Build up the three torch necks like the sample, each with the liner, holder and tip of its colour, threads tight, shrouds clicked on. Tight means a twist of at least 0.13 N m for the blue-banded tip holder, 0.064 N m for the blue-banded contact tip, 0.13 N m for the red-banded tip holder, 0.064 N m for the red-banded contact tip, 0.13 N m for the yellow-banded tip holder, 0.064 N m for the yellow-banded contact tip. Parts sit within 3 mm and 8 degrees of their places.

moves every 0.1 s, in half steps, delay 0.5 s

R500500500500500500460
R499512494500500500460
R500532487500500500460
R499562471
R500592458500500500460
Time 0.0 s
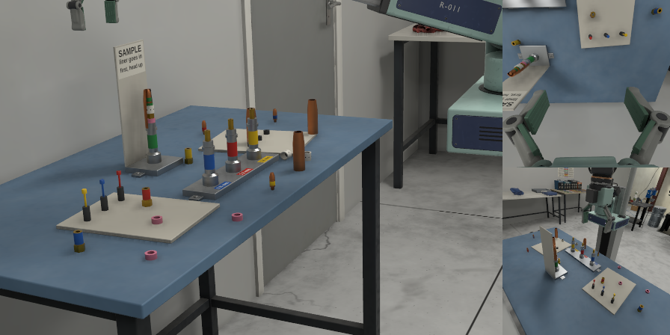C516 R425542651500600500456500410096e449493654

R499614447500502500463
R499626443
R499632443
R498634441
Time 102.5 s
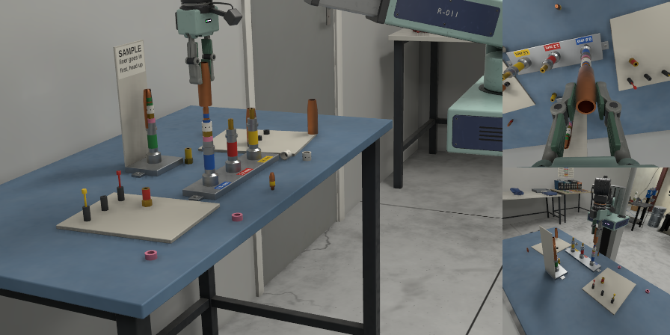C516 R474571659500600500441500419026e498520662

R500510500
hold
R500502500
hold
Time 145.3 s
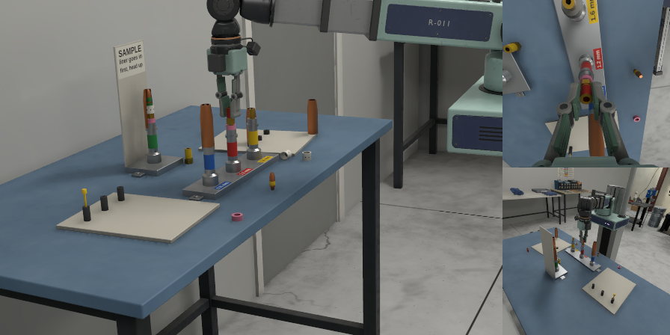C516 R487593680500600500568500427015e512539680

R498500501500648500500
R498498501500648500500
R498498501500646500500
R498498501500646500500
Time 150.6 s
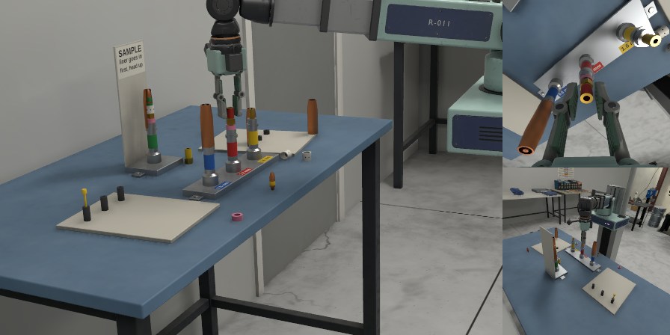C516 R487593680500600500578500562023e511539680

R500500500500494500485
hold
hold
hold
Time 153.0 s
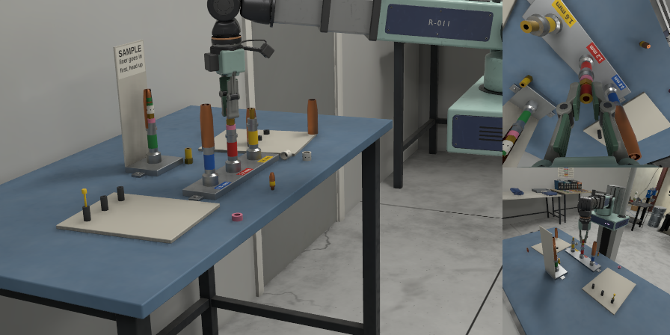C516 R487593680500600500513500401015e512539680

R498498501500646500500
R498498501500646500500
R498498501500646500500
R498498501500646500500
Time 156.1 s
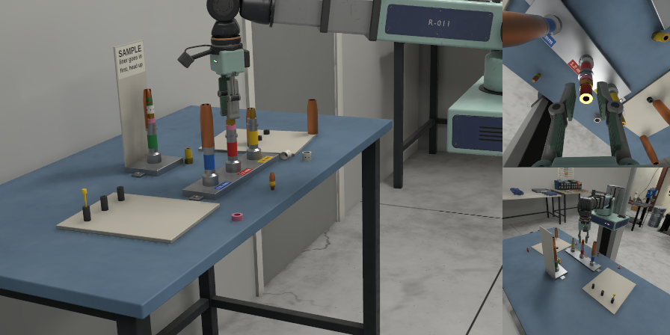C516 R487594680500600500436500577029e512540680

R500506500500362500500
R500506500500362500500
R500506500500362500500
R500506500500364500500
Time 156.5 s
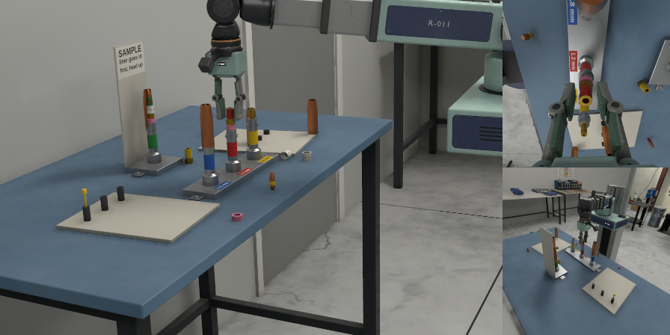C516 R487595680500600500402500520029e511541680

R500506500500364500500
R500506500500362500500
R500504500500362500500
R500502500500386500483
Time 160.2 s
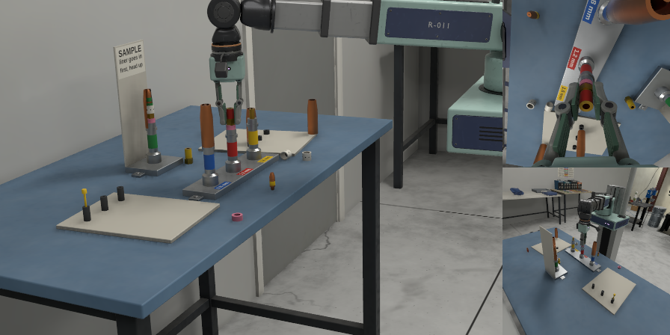C516 R487597680500600500400500506027e512543680

R500470500
R500452500
R501440502
R511438508500498500500
R527442518498494501505
R554462534497490499500
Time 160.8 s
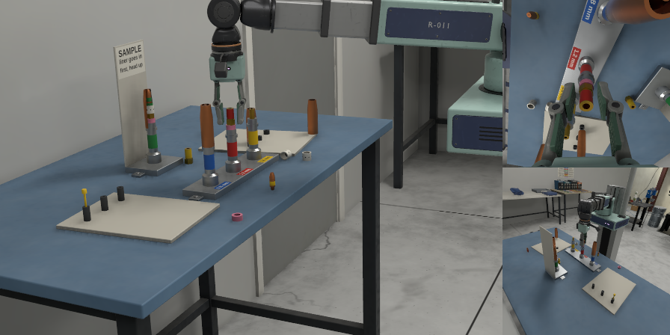C516 R487596680500600500400500507030e512541680

R577484549496484500500
R594504561496478500500
R604516567493470499500
R607528568493462499500
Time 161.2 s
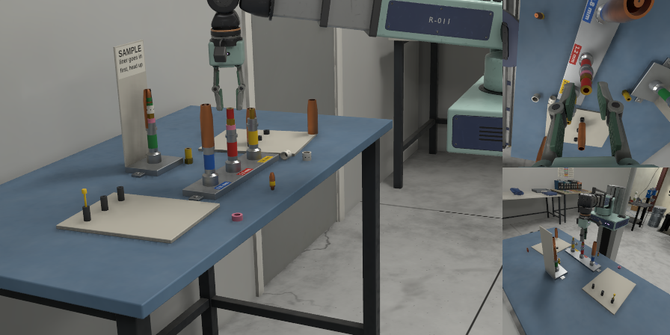C516 R488586681500600500400500506030e513533681

R604540567490458498500
R598554564490456498500
R591568558489456496500
R580586550491460495500
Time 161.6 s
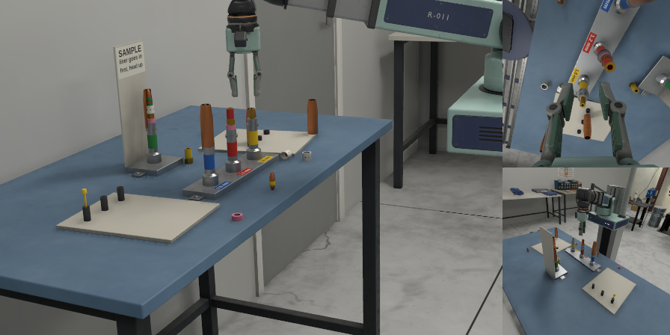C516 R500584689500600497400500497035e527532690

R567598541494464496500
R548604530495472498500
R532600520496480497500
R519584511499488498500
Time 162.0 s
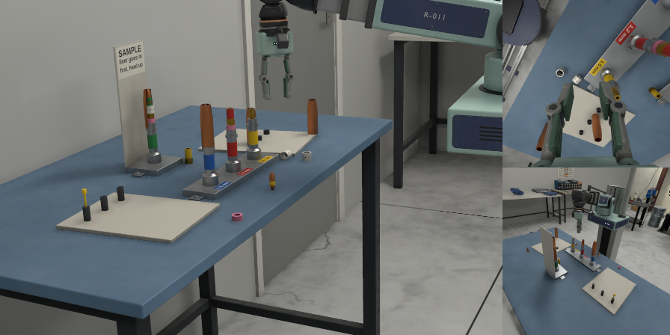C516 R517591700502600492404499473035e541539701

R510564506499492498500
R504538503
hold
hold
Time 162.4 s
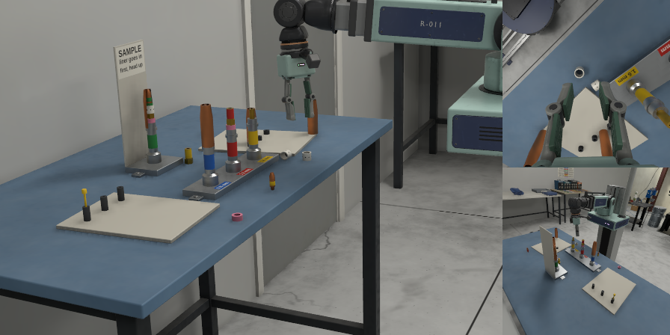C516 R527607706505599488411499455035e548553707

hold
hold
R500516500
R500530500
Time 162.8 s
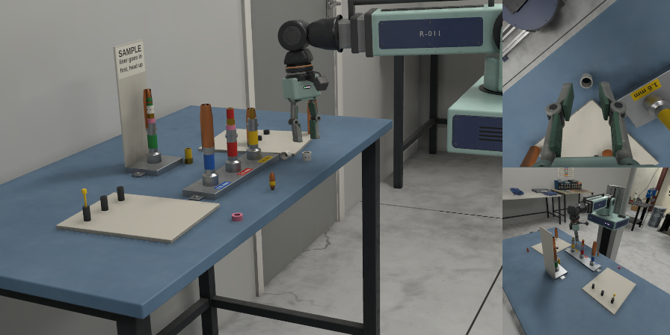C516 R529617708507599488413500451035e549560707

R500542500
R500542500
R500534500
R500524500
hold
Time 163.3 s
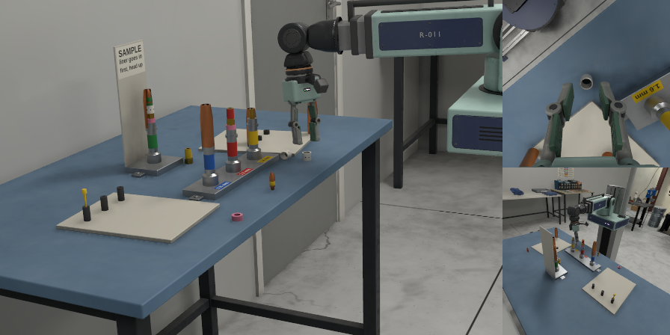C516 R529619708507599488413500451035e549561707

hold
hold
R500500500500500500475
hold
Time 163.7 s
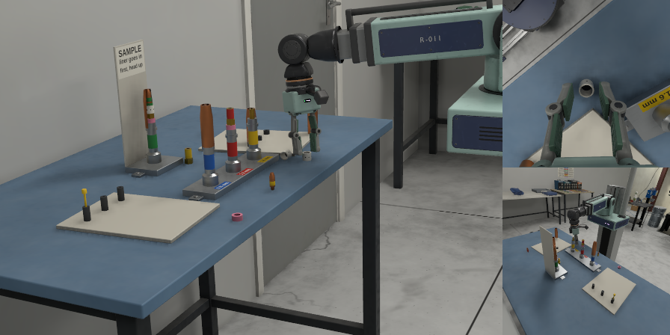C516 R529625708507599488413500451035e549566707

hold
hold
hold
hold
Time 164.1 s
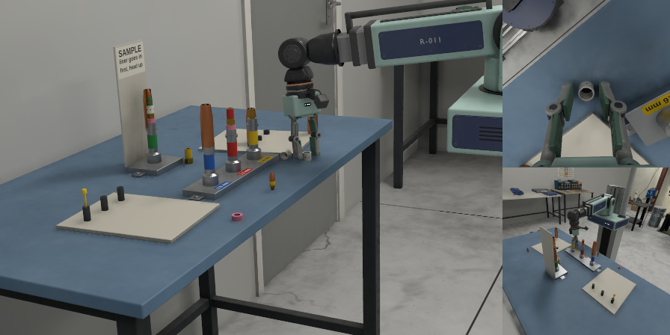C516 R529626708507599488413500451035e549567707

R500484500
R499462498
R493428495500496500500
R484402490500492500500
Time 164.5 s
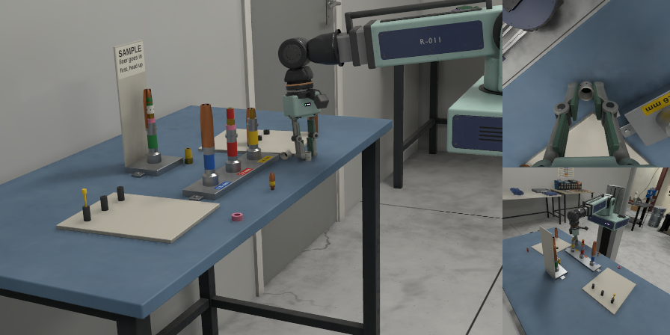C516 R529626708507599488413500451020e549567707

R465384479500486500500
R448380467500480500500
R429386455500474500500
R416394445500468500500
R403406438499464498500
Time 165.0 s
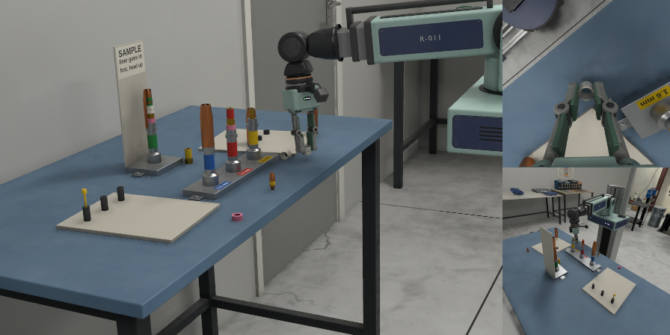C516 R528618707507599488413500450020e548559707

R397414435499462498500
R391424431499464498500
R390434429498468501500
R393454432498474501500
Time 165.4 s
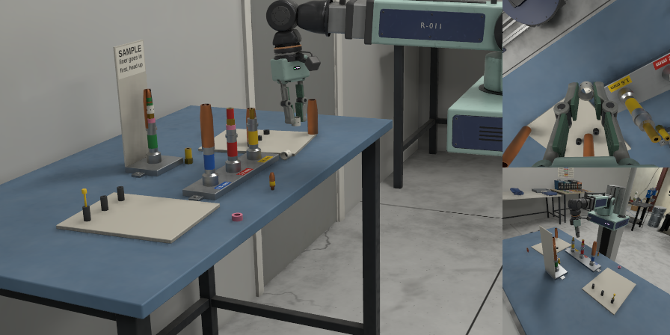C516 R518597701508599490421500439020e538544701

R405478437498482501500
R429506455500488500500
R455526471
R478526486500496500500
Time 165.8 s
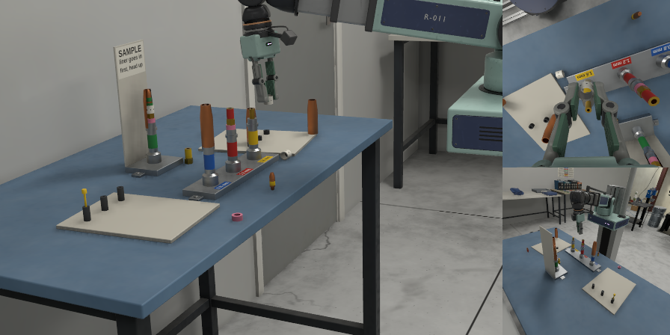C516 R503585691511599491434501425020e519532692

hold
R497506499
hold
hold
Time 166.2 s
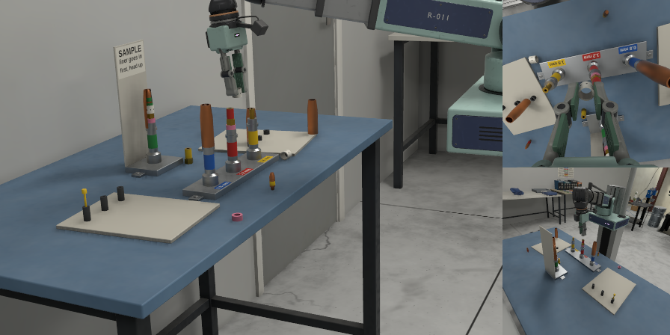C516 R488582682512599492442500419020e506531685

hold
R500504500
R500510500
R500514500
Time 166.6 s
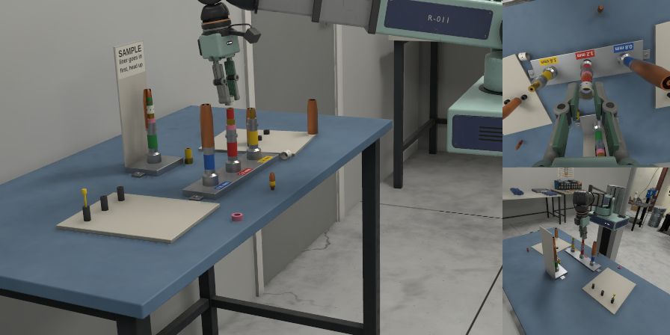C516 R487585681512599492443500418020e504533684

R500514500
R500510500
hold
hold
hold
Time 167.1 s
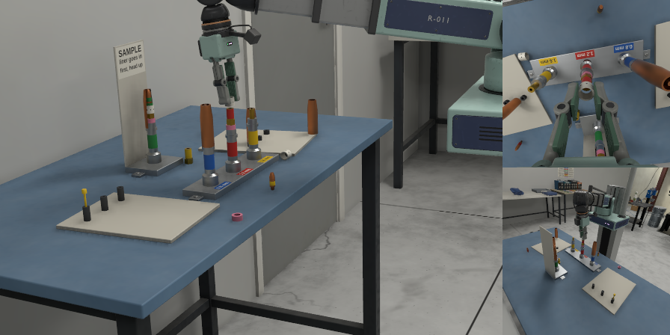C516 R487586681512599492443500418020e504534684

R500518500
R500532500
R500536500
R500526500
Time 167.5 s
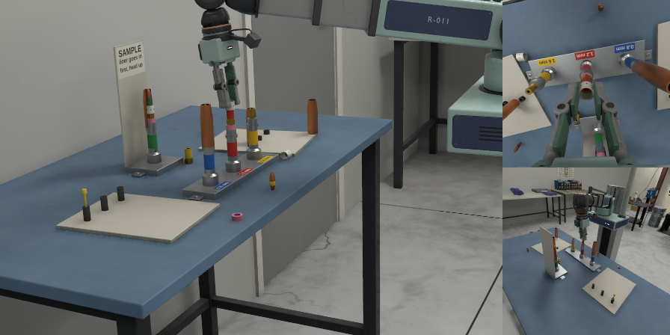C516 R487587681512599492443500418020e505535684

hold
hold
hold
R500502500500500500513
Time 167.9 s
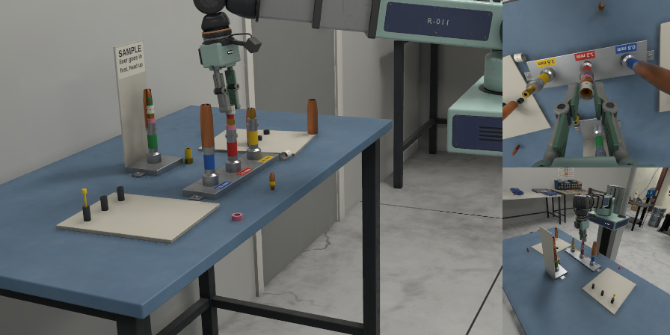C516 R487591681512599492443500418020e505538684

hold
hold
hold
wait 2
R500476500
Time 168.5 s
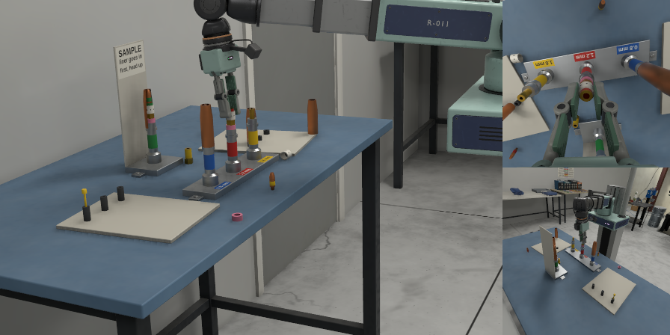C516 R487593681512599492443500418020e505540684

R499452503
R494440521500494500500
R490446543501488502493
R483468579501476502500
R477492609501468502500
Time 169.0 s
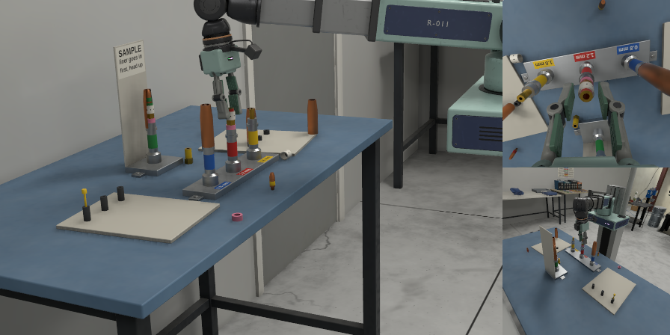C516 R487592681512599492443500418033e505539684

R472512629502454504500
R469526637502444504500
R470534639503430505500
R470538639501418506500
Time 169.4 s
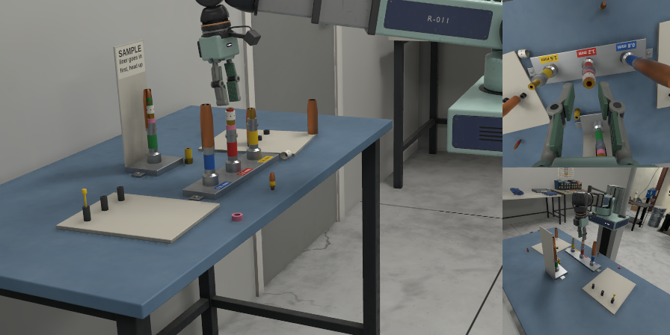C516 R486584685511599493446500416029e503532689

R470540639502404508500
R469540637500396509500
R469542637500394509500
R469542637498394510500
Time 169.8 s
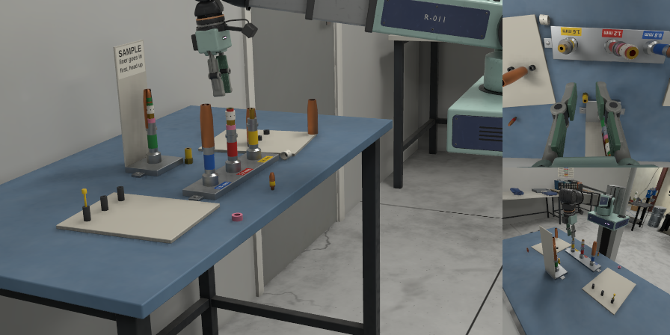C516 R481586705511599496470500405026e499534706

R469542637497400508500
R471542637496408506500
R471544637498420505500
R470544635498432505500
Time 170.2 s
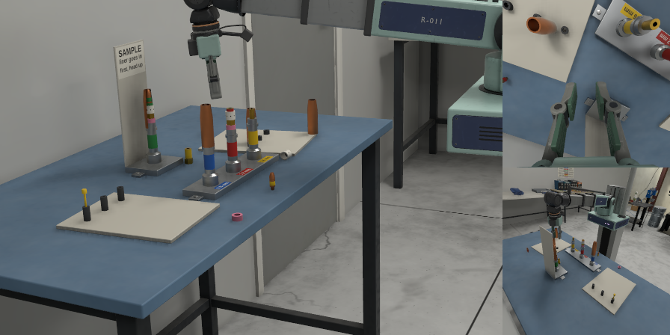C516 R476592728507600501522499403026e495539723

R473548627499446503500
R474550615499460503500
R480550587498472501500
R487546560500482500500
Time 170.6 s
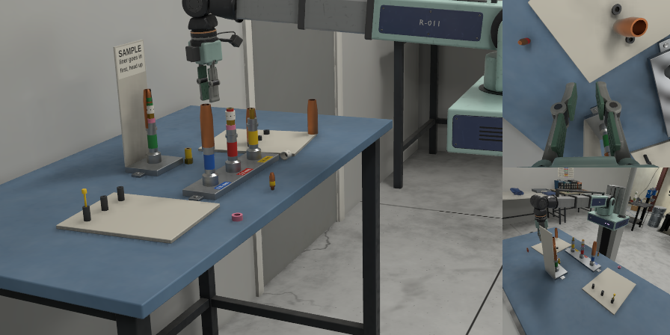C516 R470600753502600501574499433026e492545743

R495532531500490500500
R498516514
hold
hold
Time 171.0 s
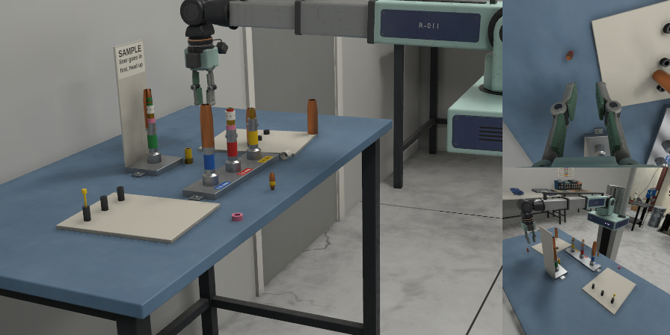C516 R466608773500600500589500455026e488552761

hold
hold
R500516500
R498530501
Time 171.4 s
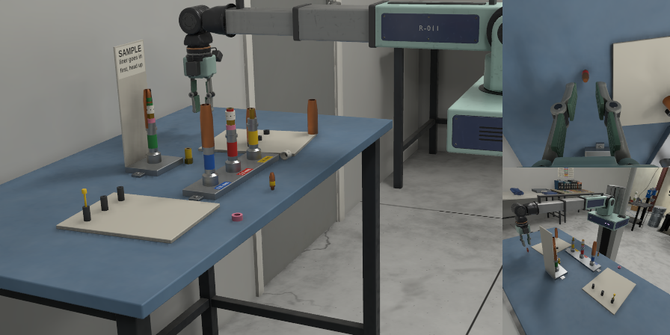C516 R465612777500600500591500459026e487556765

R498542501
R500542500
R500540500
R500538500
R500534500
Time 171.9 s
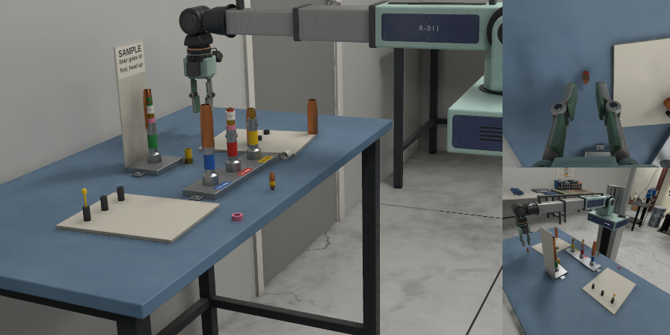C516 R465614777500600500591500459026e487557765

R500524500
R500514500
hold
hold
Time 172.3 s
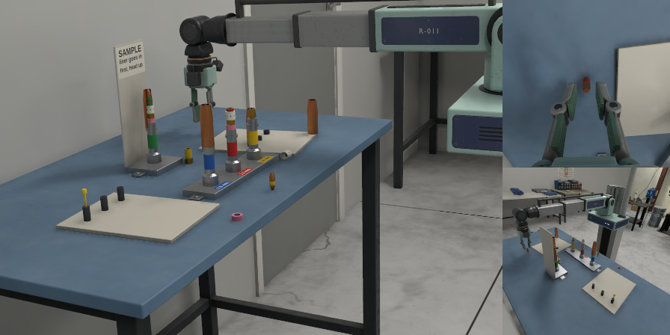C516 R465620777500600500591500459026e487563765

R500500500500500500474
hold
hold
hold
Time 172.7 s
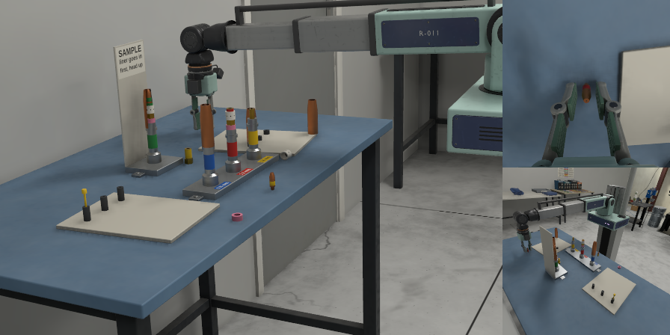C516 R465624777500600500591500459026e487566765

hold
hold
hold
hold
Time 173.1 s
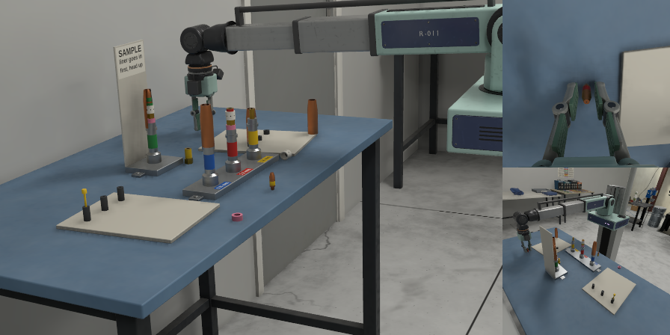C516 R465624777500600500591500459011e487566765

R500476500
R500454496500498500500
R506432475500492500500
R513424449500484500500
R520426417500474500500
R525430392500464500500
R528438375500452500500
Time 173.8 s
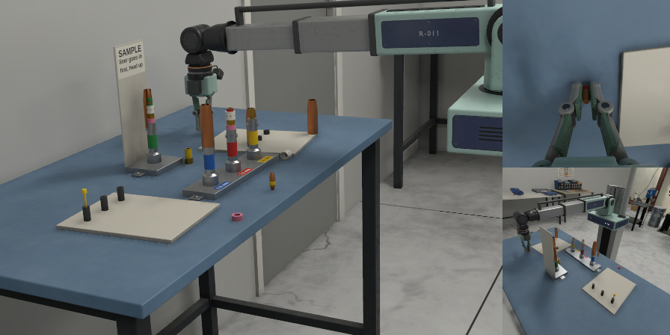C516 R465623777500600500591500459011e487564765

R529442368500440500500
R531446367500428500500
R530448365500416500500
R530448365499406498500
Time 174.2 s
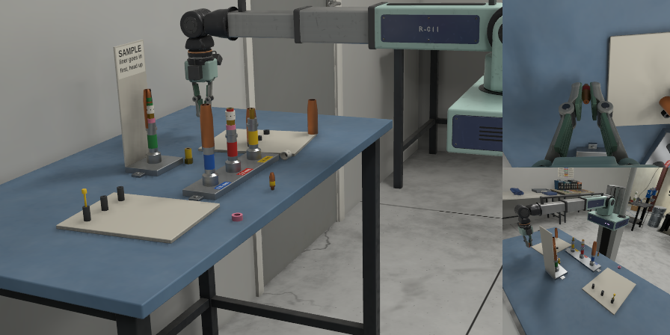C516 R467611768500600500595500468011e490553754

R530448365499398498500
R531446367497396499500
R531446367497398499500
R531446367497404499500
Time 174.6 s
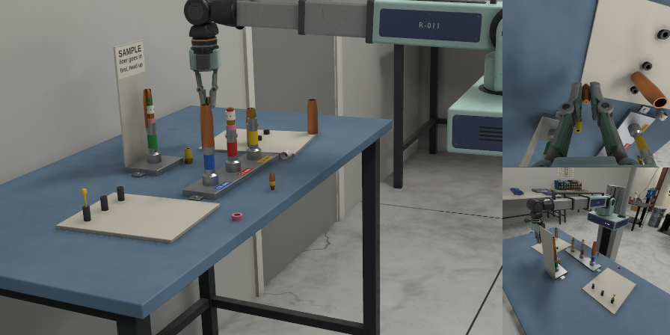C516 R473600744500600501600500508011e496545734

R530450365500412500500
R532452364500424500500
R532456364500436500500
R529466368497450499500
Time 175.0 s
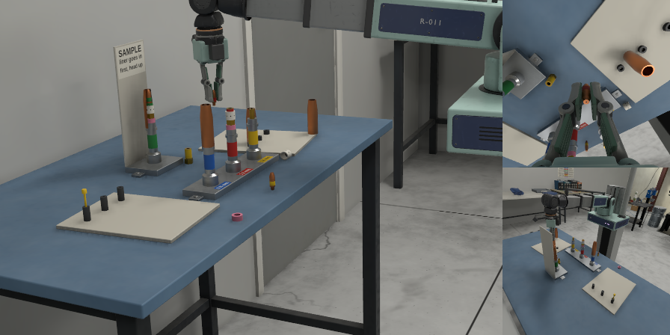C516 R477591722500600501579500561011e501538715

R527480378497462499500
R522502405497474499500
R515518435500482500500
R508520465
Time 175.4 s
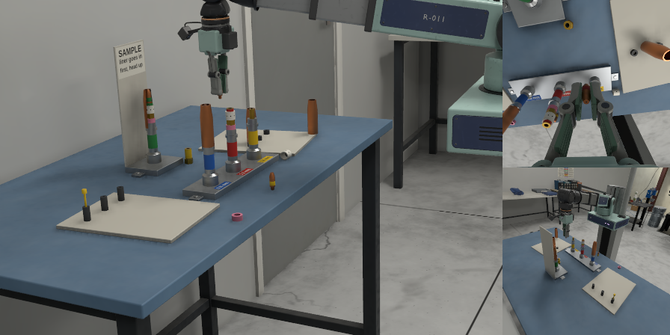C516 R482584702500600501547499588011e507531696

R504514485
hold
hold
hold
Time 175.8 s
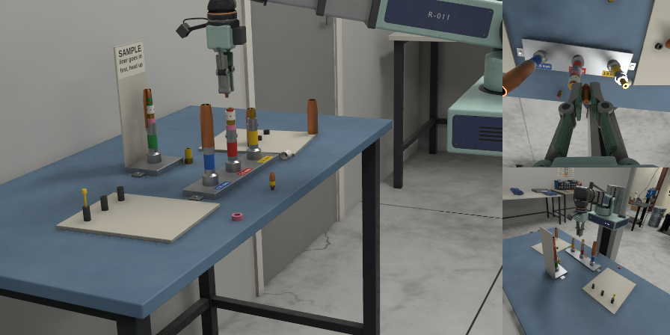C516 R486581683500600500527500596011e511530682

R500506500
R500510500
R500512500
R500512500
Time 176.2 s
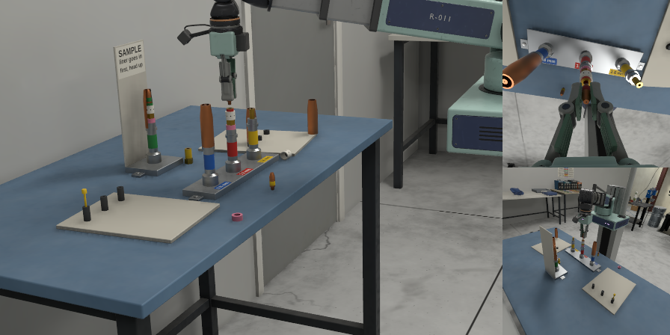C516 R487584680500600501524499597011e512531680

R500510500
R500510500
hold
hold
R500502500
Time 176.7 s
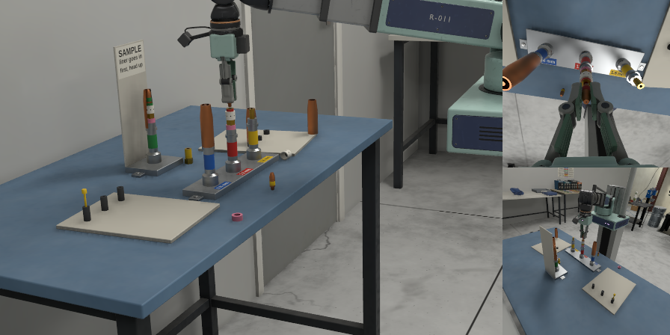C516 R487585680500600501524499597011e511533680

hold
hold
R500502500500546500500
R500502500500592500500
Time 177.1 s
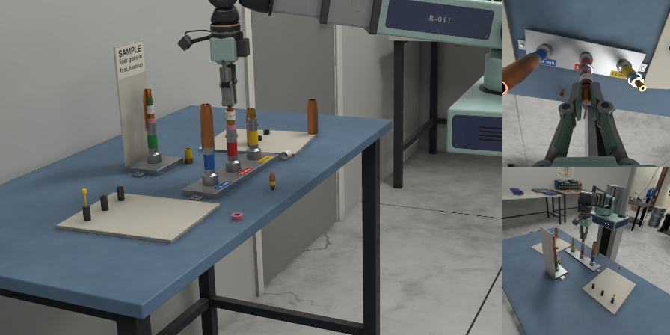C516 R487587680500600501524499597011e512534680

R500502500500628500500
R500502500500640500500
R500502500500646500500
R500502500500646500500
R500502500500648500500
R500502500500646500500
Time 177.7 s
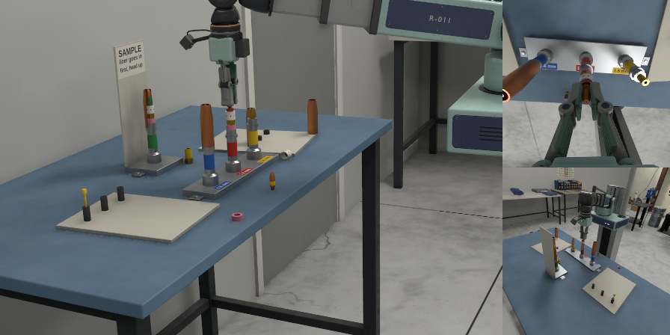C516 R487587680500600500559500581011e511534680

R500502500500646500500
R500502500501646502500
R500502500501648502500
R500502500500648500500
